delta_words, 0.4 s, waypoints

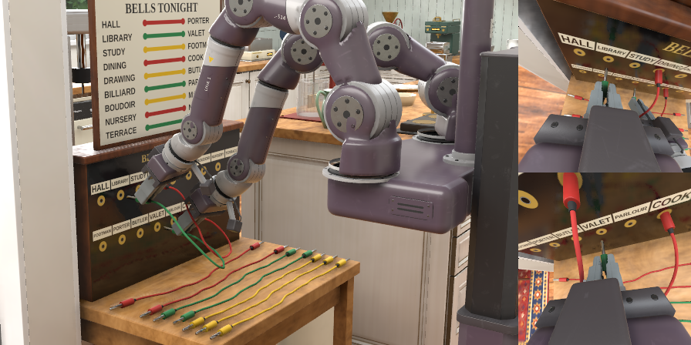R -169 519 1712, -65 69 32, 55 14 82, 12. L -234 419 1616, -56 71 42, 55 -6 83, 12. Base. Camera 646, 0 22 97, 100 -1 0

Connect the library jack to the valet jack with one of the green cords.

R left 22 away 17 ccw 1 tipright 1 close 12 L left 23 away 15 cw 1 close 12 B500500500
